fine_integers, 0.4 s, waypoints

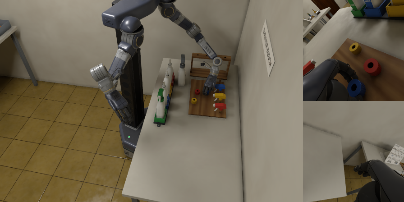R 262 -601 412, 0 0 -100, 97 -25 0, 96, tips 15 -12 123, 21 106 124, 4 106 125, -13 107 122, -28 104 102. L 460 151 34, 1 0 -100, 0 100 0, 32, tips 15 -24 124, 24 -71 125, 6 -71 125, -9 -40 58, -21 -40 53. Base. Camera 821 -1241 1331, -37 60 -71, 87 50 -3
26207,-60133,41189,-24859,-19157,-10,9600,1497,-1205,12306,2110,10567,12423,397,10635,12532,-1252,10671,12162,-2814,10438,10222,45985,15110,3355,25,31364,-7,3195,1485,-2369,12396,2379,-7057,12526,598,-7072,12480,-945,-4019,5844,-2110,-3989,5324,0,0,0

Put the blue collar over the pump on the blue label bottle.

26199,-60141,41188,-24856,-19155,-13,9600,1492,-1200,12307,2112,10562,12425,393,10631,12533,-1256,10666,12164,-2816,10434,10224,45598,14144,6236,-617,31360,10,1751,1530,-3319,12204,2346,-6506,12434,595,-6496,12317,-1043,-4186,5668,-2098,-4064,5208,-3,0,3
